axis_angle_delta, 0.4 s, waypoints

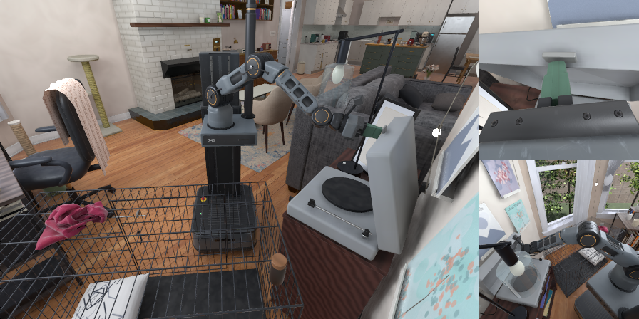R 566 550 375, 49 87 -11, 87 -49 0, 0. Camera 1230 41 690, -85 5 -53, 5 100 1

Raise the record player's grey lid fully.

position: 3.8 4.0 2.2; rotation: 0.22 -0.12 -0.97 4.2; gripper: 0.0
